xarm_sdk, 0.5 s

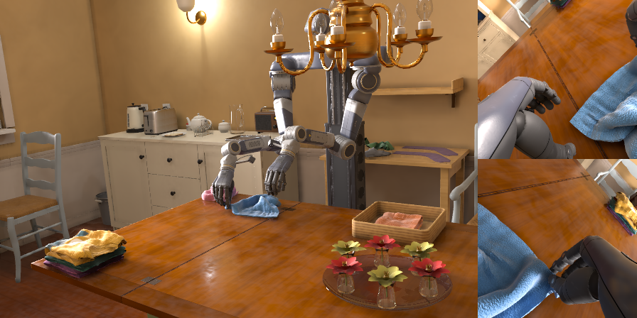R 593 -168 798, 3 1 -100, 94 34 3, 0, tips 19 48 121, 22 62 128, 2 50 124, -13 47 122, -28 49 109. L 537 41 866, 4 0 -100, -100 5 -4, 62, tips 15 -8 124, 21 -86 125, 4 -85 125, -13 -85 122, -28 -88 110. Base. Camera 2021 1115 1362, -75 -63 -19, -63 77 -7
right.set_servo_cartesian([593.2, -167.9, 797.5, 178.0, 0.0, 109.7])
right.set_gripper_position(0)
right.move_thumb(18.6, 47.9, 121.2)
right.move_index(21.7, 61.6, 127.9)
right.move_middle(1.8, 49.5, 124.1)
right.move_ring(-12.6, 46.9, 121.7)
right.move_little(-27.8, 48.9, 109.4)
left.set_servo_cartesian([537.2, 41.5, 865.7, -177.5, 0.2, -92.6])
left.set_gripper_position(553)
left.move_thumb(14.8, -7.9, 123.9)
left.move_index(21.0, -85.5, 124.9)
left.move_middle(4.2, -85.1, 125.0)
left.move_ring(-12.7, -85.4, 121.9)
left.move_little(-27.8, -87.5, 109.5)
base.move(0.0, 0.0, 0.0)

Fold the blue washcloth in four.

right.set_servo_cartesian([595.0, -166.7, 796.2, 178.1, -0.1, 114.9])
right.move_thumb(21.4, 82.0, 98.2)
right.move_index(18.8, 26.8, 111.6)
right.move_middle(4.7, 40.4, 118.9)
right.move_little(-27.4, 49.6, 109.4)
left.set_servo_cartesian([546.9, 29.0, 823.6, -177.9, 0.2, -87.9])
left.set_gripper_position(492)
left.move_thumb(14.8, -11.2, 123.9)
left.move_index(21.0, -81.6, 124.9)
left.move_middle(4.2, -82.6, 125.0)
left.move_ring(-12.7, -82.5, 121.9)
left.move_little(-27.8, -84.6, 109.5)
